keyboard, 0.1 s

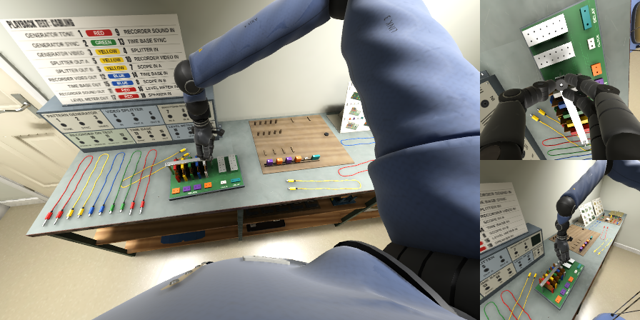R -146 575 487, 0 100 0, -21 0 -98, 12, tips 0 -18 176, 15 17 177, -15 15 177. Base. Head -7 52. Camera 713, 0 79 62, 100 0 0

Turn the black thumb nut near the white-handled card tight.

> d1 e11 x12
